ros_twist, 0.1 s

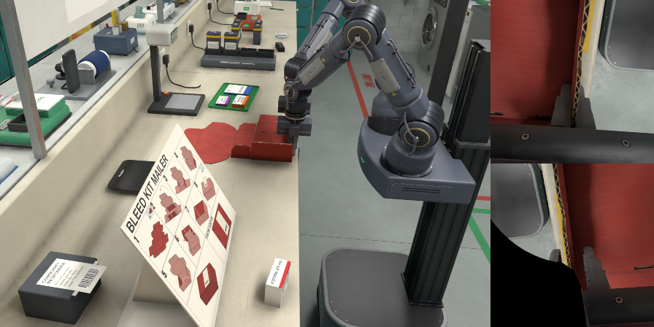R 420 -44 40, 0 0 -100, 100 -3 0, 26. L 420 72 15, 1 0 -100, -100 1 -1, 3. Base. Camera 471 1431 744, 7 -86 -50, -100 -9 3

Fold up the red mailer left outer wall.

right_twist: {linear: {x: 0.038, y: -0.052, z: 0.194}, angular: {x: 0.08, y: 0.03, z: -0.48}}
right_gripper: {position: 0.026}
left_twist: {linear: {x: 0.000, y: 0.000, z: 0.000}, angular: {x: 0.00, y: 0.00, z: 0.00}}
left_gripper: {position: 0.000}
cmd_vel: {linear: {x: 0.000, y: 0.000}, angular: {z: 0.00}}
